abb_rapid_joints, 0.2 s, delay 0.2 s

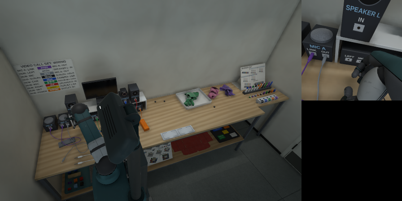R joints 73 57 86 6 46, 286 -625 118, 44 6 -90, -32 -92 -22, 14, tips 17 27 107, 17 68 108, 6 44 74. Torso joints 744. Base. Camera 6 494 1282, -27 -70 -66, -94 34 3
MoveAbsJ [73.1,56.7,85.7,5.8,46.3], vmax, fine, tool0;
g_MoveTo 14.1;
Set_thumb [17.2,26.6,106.6];
Set_index [17.2,67.5,107.8];
Set_middle [6.3,43.8,74.2];
Set_torso [744.1];
Set_base [0.0,0.0,0.0];

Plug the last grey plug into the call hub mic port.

MoveAbsJ [67.2,52.5,97.7,-4.6,23.7], vmax, fine, tool0;
Set_thumb [17.1,26.7,106.6];
Set_index [16.8,67.3,107.5];
Set_middle [6.2,43.8,74.1];
Set_base [-0.3,0.0,0.0];
